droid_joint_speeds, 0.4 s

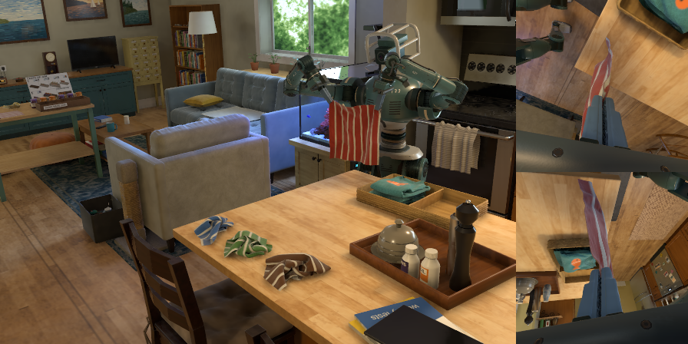R joints 103 47 -69 94 125 -89 -33, 438 -125 352, 0 61 -79, -100 -1 -1, 2. L joints 110 35 -74 89 115 -103 -26, 442 112 343, 1 -27 -96, 100 0 1, 3. Torso joints 458. Base. Camera 2499 1003 843, -75 -57 -33, -59 81 -5

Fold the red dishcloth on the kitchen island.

[0.00, 0.00, 0.00, 0.00, 0.00, 0.00, 0.00, 0.97, 0.00, 0.00, 0.00, 0.00, 0.00, 0.00, 0.00, 0.97, 0.000, 0.010, -0.064, 0.105]
